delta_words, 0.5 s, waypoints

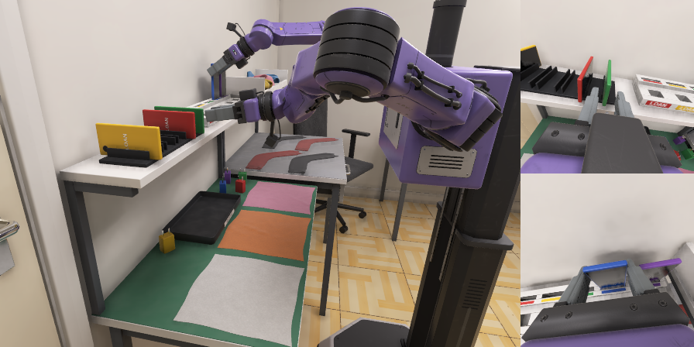R -160 63 1205, -80 58 16, 21 1 98, 64. L -113 144 793, -96 18 21, 21 0 98, 32. Base. Camera 1254, 1 35 94, 100 -2 0

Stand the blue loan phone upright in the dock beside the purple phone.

R down 21 tipaway 0 close 10 L right 0 B500500500
